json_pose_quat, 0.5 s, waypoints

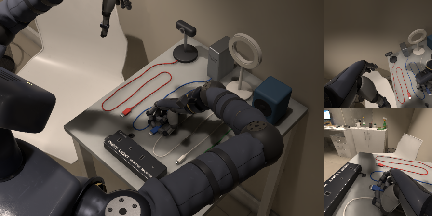R 496 -65 -3, -51 21 -83, 37 93 1, 3, tips 18 33 106, 18 59 108, 6 43 67, -10 40 59, -21 40 54. L 546 59 337, 0 0 -100, -100 0 0, 96, tips 15 12 123, 21 -106 124, 4 -106 125, -13 -107 122, -28 -104 102. Camera -234 -465 1090, 57 30 -77, 43 -90 -2
{"right": {"position": [0.496, -0.065, -0.003], "rotation": [0.284, -0.180, -0.940, -0.058], "gripper": 0.003, "thumb": [0.018, 0.033, 0.106], "index": [0.018, 0.059, 0.108], "middle": [0.006, 0.043, 0.067], "ring": [-0.010, 0.040, 0.059], "little": [-0.021, 0.040, 0.054]}, "left": {"position": [0.546, 0.059, 0.337], "rotation": [0.000, -0.707, 0.707, 0.000], "gripper": 0.096, "thumb": [0.015, 0.012, 0.123], "index": [0.021, -0.106, 0.124], "middle": [0.004, -0.106, 0.125], "ring": [-0.013, -0.107, 0.122], "little": [-0.028, -0.104, 0.102]}}

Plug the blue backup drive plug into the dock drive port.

{"right": {"position": [0.490, -0.061, 0.048], "rotation": [0.196, -0.077, -0.972, -0.105], "gripper": 0.000, "thumb": [0.019, 0.048, 0.099], "index": [0.021, 0.043, 0.100], "middle": [0.006, 0.044, 0.062], "ring": [-0.010, 0.042, 0.056], "little": [-0.021, 0.041, 0.050]}, "left": {"position": [0.546, 0.058, 0.337]}}
